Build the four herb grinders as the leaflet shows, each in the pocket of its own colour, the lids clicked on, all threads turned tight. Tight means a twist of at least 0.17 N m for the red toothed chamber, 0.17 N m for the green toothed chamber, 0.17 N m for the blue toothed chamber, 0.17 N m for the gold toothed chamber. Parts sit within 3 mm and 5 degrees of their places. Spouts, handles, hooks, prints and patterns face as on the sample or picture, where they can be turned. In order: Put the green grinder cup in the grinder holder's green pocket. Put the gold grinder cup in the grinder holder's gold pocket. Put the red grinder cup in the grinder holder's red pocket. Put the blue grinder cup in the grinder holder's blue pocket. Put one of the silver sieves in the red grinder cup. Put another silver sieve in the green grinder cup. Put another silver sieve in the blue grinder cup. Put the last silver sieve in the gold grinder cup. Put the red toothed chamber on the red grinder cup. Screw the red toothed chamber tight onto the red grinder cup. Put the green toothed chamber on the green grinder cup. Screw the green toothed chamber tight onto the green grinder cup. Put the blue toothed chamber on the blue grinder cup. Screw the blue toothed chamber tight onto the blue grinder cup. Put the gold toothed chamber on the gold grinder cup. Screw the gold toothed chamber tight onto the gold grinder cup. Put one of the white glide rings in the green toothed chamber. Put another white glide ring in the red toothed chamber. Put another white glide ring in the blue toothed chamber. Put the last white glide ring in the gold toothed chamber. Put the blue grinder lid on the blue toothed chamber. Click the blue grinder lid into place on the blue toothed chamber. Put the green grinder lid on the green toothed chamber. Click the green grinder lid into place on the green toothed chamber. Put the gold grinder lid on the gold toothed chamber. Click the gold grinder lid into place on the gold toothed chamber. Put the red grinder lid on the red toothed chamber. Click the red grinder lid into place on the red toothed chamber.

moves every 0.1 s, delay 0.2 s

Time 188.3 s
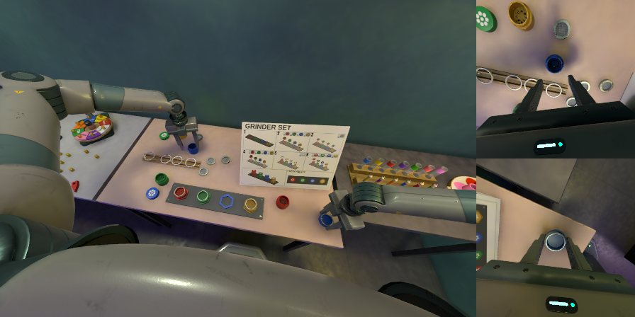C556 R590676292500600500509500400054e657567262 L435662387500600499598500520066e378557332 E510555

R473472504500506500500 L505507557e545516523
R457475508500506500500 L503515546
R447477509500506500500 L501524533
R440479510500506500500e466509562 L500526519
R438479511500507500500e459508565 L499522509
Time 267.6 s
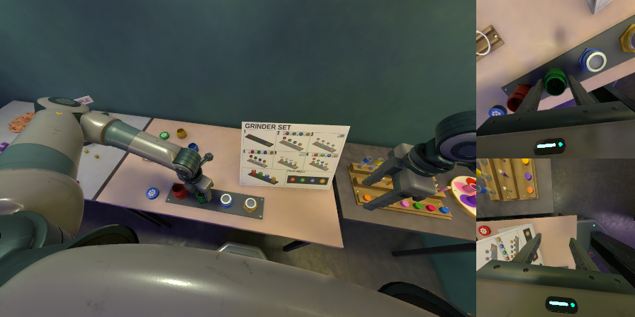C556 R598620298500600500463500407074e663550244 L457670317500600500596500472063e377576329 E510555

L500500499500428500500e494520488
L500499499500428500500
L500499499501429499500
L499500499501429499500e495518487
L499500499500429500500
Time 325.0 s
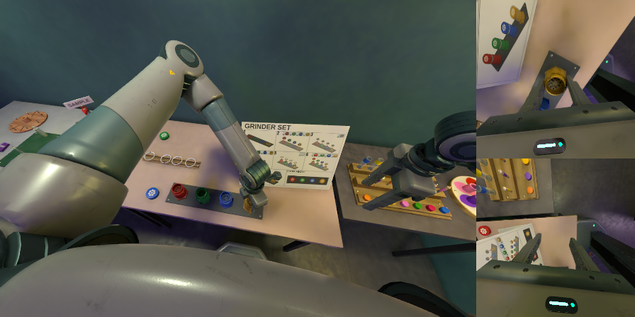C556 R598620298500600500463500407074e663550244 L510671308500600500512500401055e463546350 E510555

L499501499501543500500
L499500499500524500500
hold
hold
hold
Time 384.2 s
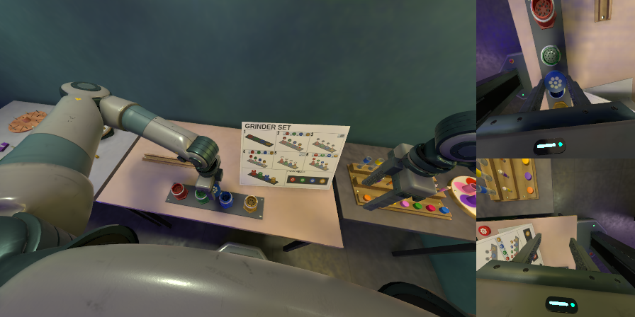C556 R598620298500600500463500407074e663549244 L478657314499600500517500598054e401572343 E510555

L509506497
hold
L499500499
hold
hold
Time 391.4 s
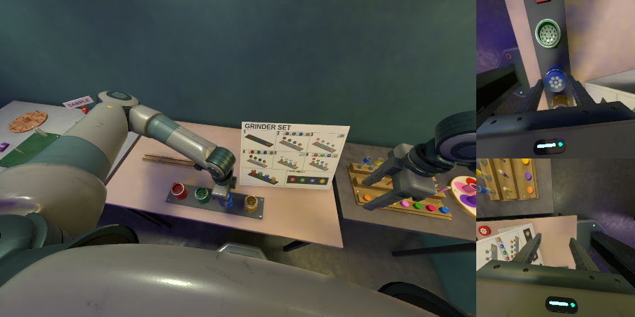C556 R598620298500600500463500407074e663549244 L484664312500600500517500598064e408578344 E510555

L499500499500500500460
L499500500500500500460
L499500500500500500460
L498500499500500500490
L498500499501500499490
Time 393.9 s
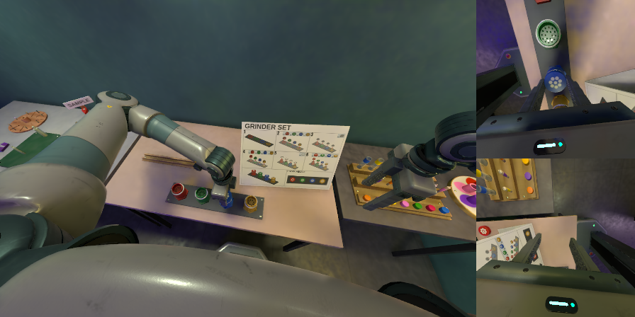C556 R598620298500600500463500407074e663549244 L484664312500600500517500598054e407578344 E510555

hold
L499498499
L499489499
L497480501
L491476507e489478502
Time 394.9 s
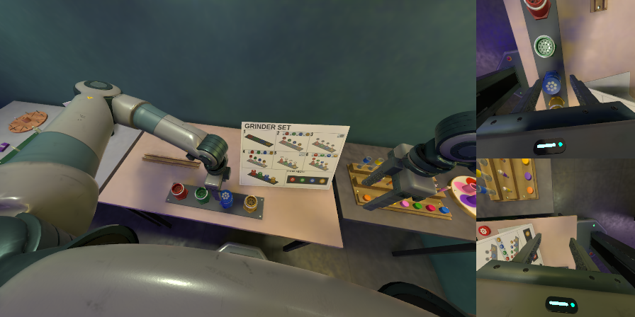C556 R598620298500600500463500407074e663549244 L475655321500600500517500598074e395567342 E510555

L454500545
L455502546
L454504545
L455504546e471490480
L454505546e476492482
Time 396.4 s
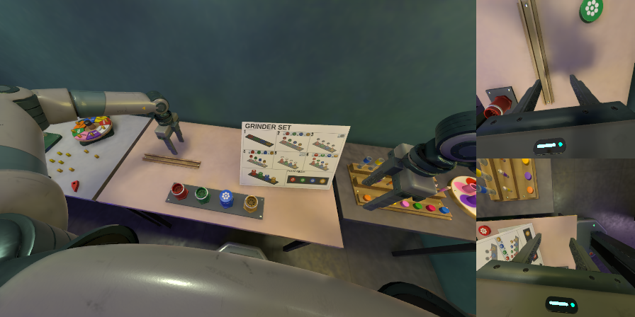C556 R598620298500600500463500407074e663549244 L413664384500600499517501598074e366561322 E510555

L456512545e519510515
L456512545
L457512544
L461511540
L467510534
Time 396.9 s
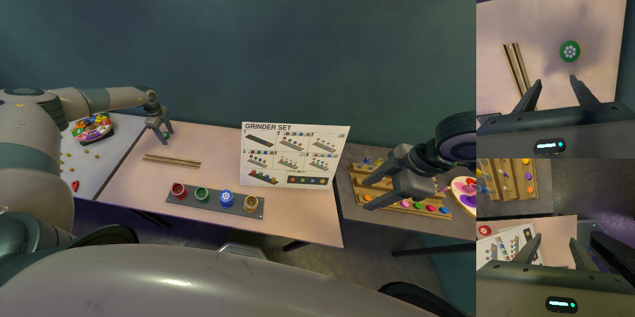C556 R598620298500600500463500407074e663549244 L394669403501600499517501598074e373566328 E510555

L476509525
L485509516
L493506507
hold
hold
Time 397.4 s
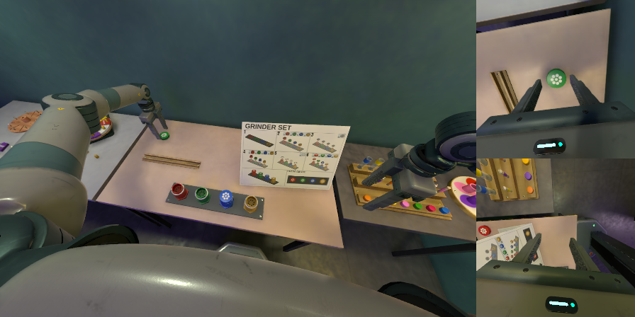C556 R598620298500600500463500407074e663549243 L384673413501600499517500598074e385574334 E510555

hold
hold
hold
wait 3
L501498499
L502498499
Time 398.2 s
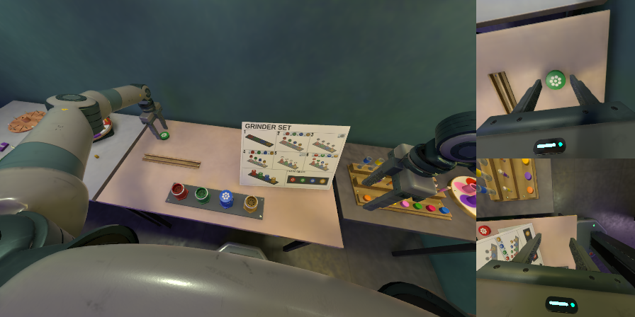C556 R598620298500600500463500407074e663549244 L384674414500600500517500598074e385574334 E510555

hold
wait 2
L501506498
L502513498
L502517497
L501514498
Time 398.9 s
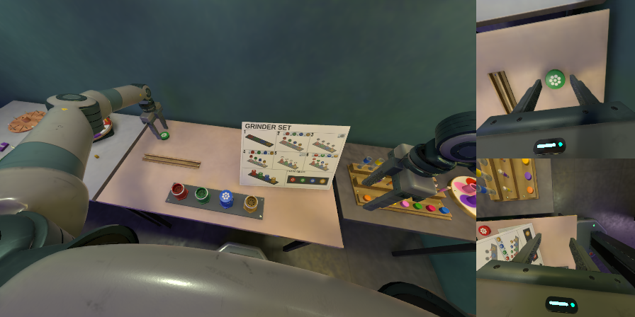C556 R598620298500600500463500407074e663549244 L384675414500600500517500598074e386575335 E510555

hold
L500502499
hold
L500499498500500500460
L500499498500500500460
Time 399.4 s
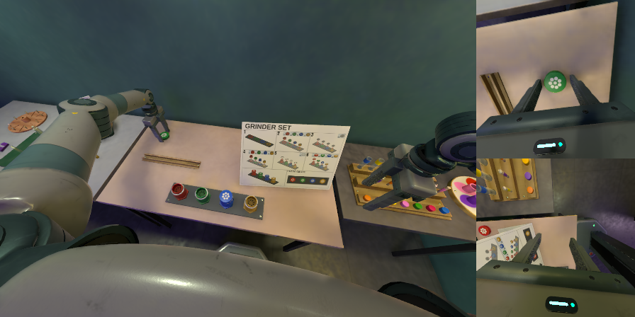C556 R598620298500600500463500407074e663549243 L385680413500600500517500598074e388578335 E510555

L500499498500500500460
L500499498500500500490
L500497498500500500490
L501489498500501500490
L502479497
L507474489
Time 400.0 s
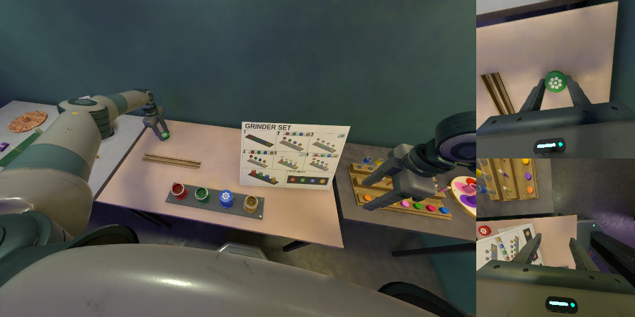C556 R598620298500600500463500407074e663549243 L385679413500600500517500598054e388577335 E510555

L515475478500501500500
L524479464
L531482455500502499500
L535485449
L538486448499502499500
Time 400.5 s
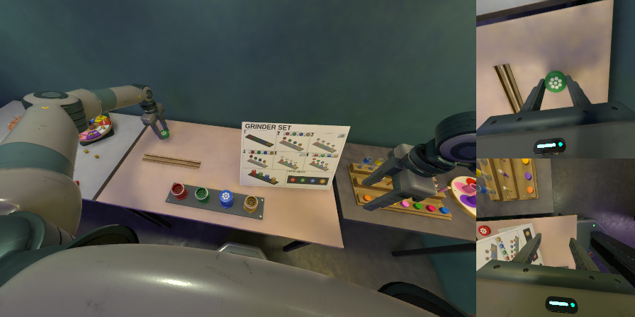C556 R598620298500600500463500407074e663549243 L392669403499600501519499598054e373566327 E510555

L538487447e480485484
L538486447499502499500e484487487
L538487447e488489490
L538488447
L537489447499501500500
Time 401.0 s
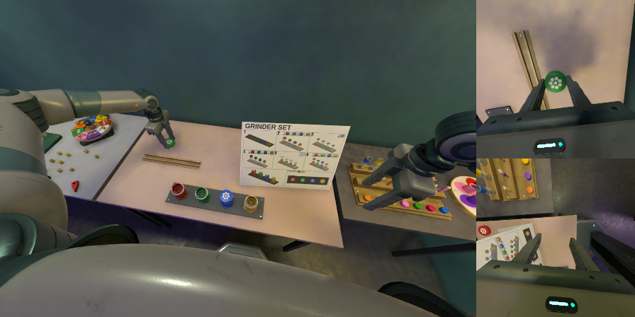C556 R598620298500600500463500407074e663549244 L408664383500600501522499598054e362559319 E510555

L537490447499502500500
L538491447
L538492447499502500500
L538493447
L538494447499502499500
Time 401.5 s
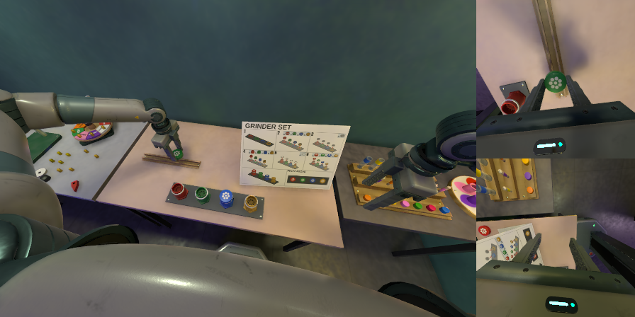C556 R598620298500600500463500407074e663549244 L425659360500600501524499597054e360558316 E510555

L538494447499502499500e512503512
L537495447
L537497448499501500500
L537500448499502500500
L534502452
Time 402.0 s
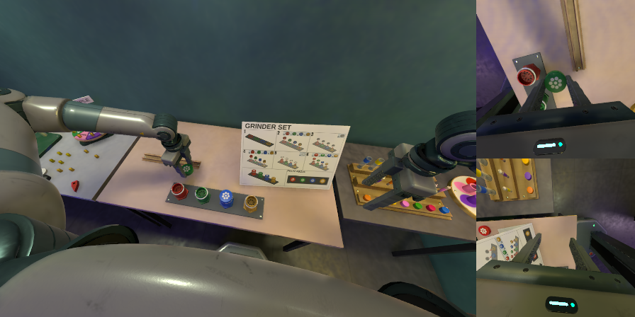C556 R598620298500600500463500407074e663549244 L442657336500600500526500596054e365561322 E510555

L529503459
L521505469500501499500
L514506479e517511510
L507505489e510505506
hold
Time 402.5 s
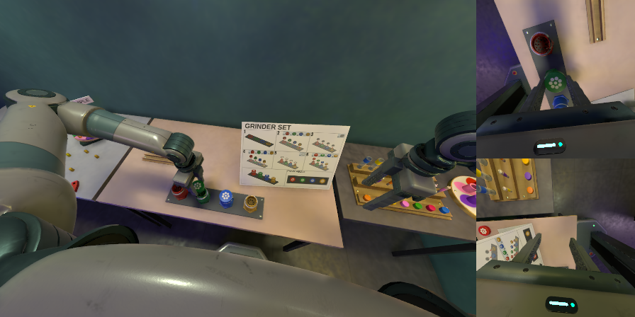C556 R598620298500600500463500407074e663549244 L455658318500600500528500596054e375568329 E510555

L500500499
hold
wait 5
L498500500
hold
hold
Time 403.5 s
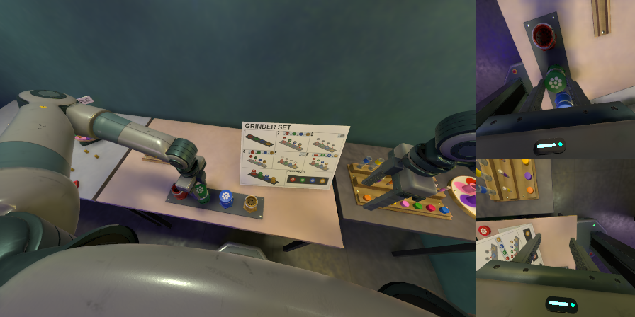C556 R598620298500600500463500407074e663549244 L457659317500600500529500596054e376568330 E510555

hold
L500503499
L500506498500501501500
L500509498
L500510499
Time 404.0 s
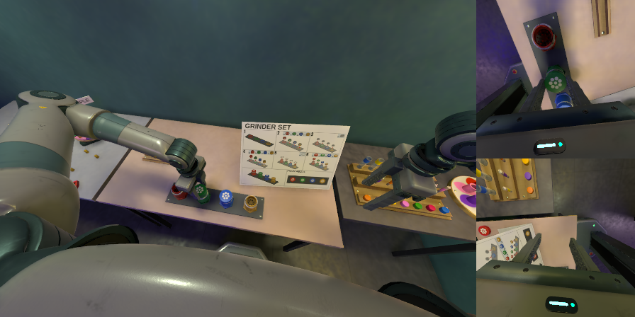C556 R598620298500600500463500407074e663549244 L457661317500600500529500596054e376569330 E510555

L499509499
L499506499
L499503499
hold
hold
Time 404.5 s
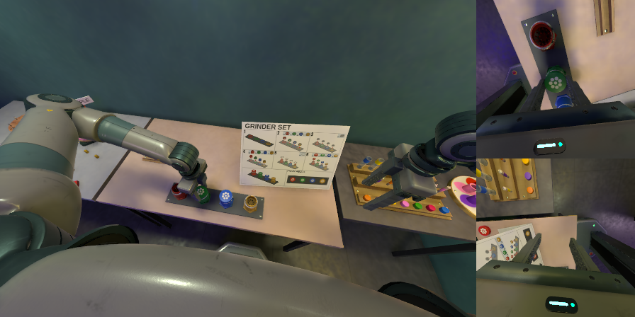C556 R598620298500600500463500407074e663549244 L457664317500600500530500596054e377571330 E510555

hold
L499502499500499500510
hold
hold
hold
L499496499
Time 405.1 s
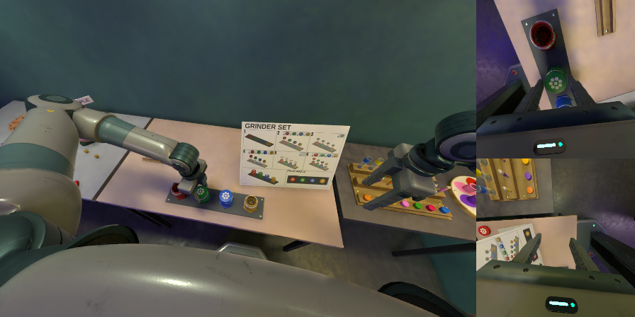C556 R598620298500600500463500407074e663549244 L457664317500600500529500596064e377571330 E510555

L499489499
L499485500
L500485500
L500489499
hold
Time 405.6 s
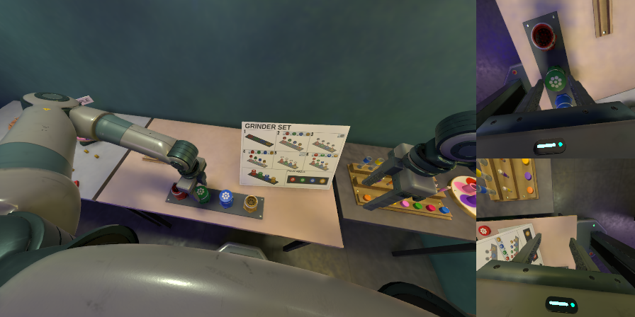C556 R598620298500600500463500407074e663549244 L457660317500600500529500596064e376569330 E510555

L499497499
hold
L499499499500500500460
hold
hold
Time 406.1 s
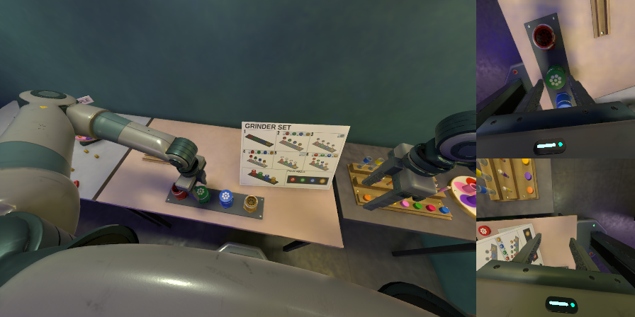C556 R598620298500600500463500407074e663549244 L457659317500600500529500596037e376568330 E510555

hold
L499502499
L499506499
L499511499
L500513499
L500516499e503507501
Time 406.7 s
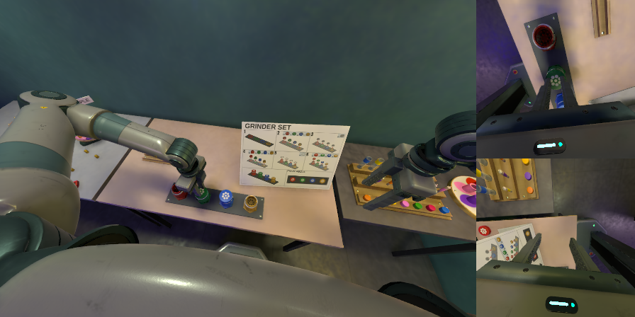C556 R598620298500600500463500407074e663549244 L456660317500600500529500596024e376569330 E510555

L499520499
L499522499
hold
L499518499
L499512499
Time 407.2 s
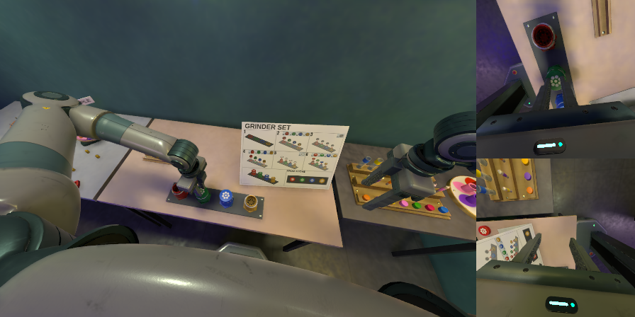C555 R598620299500600500463500407074e663550246 L456661318499600500529500596024e377569332 E510555

L499506499
L499499499
L499495499
hold
L500495498500501499540
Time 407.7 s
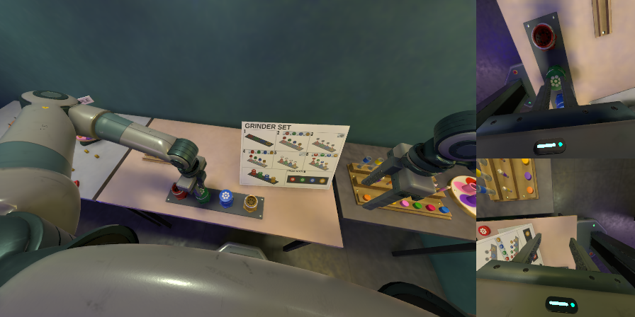C556 R598620298500600500463500407074e663549244 L457660317499600500529500596024e377569330 E510555

hold
L499498499500500500500
hold
L499504500
L500511499
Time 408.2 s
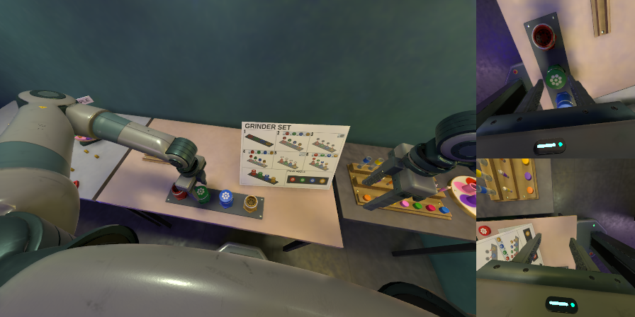C556 R598620298500600500463500407074e663549244 L457659317500600500529500596064e376568330 E510555

L500515499
L500512499
L499507499
hold
hold
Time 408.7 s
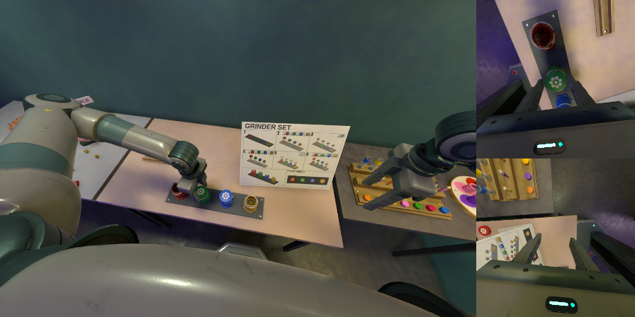C556 R598620298500600500463500407074e663549244 L457664317500600500529501596064e377571330 E510555

hold
L500500499500500500460
L500500499500500500460
L500500499500500500460
L499500499501500500490
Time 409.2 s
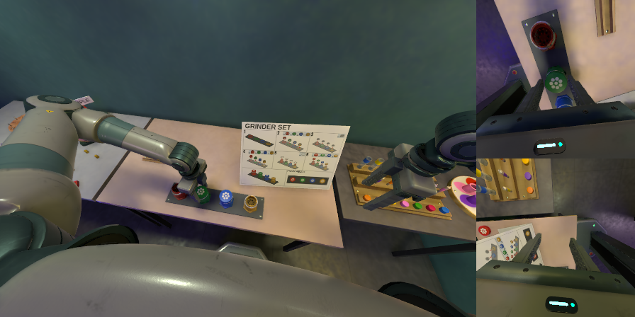C556 R598620298500600500463500407074e663549244 L457664317500600500529501596054e377572330 E510555

L499500499501500499490
L499500499500500499490
hold
L500500500500500500500
hold
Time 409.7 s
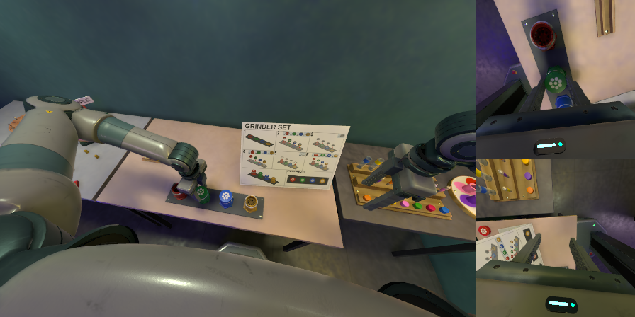C556 R598620298500600500463500407074e663549244 L457664317500600500529500596054e376572329 E510555

hold
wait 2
L499499499
L499498499
L499496499
hold
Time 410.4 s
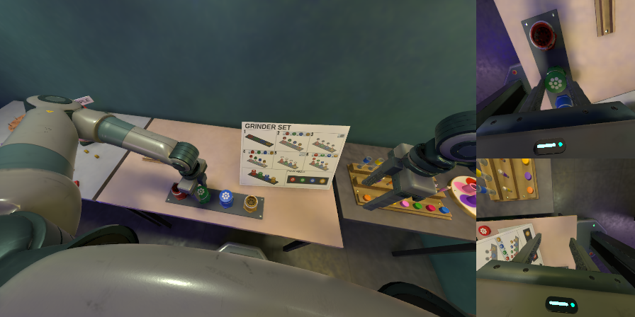C556 R598620298500600500463500407074e663549244 L457664317500600500529500596054e377572329 E510555

L500496499
hold
hold
hold
hold
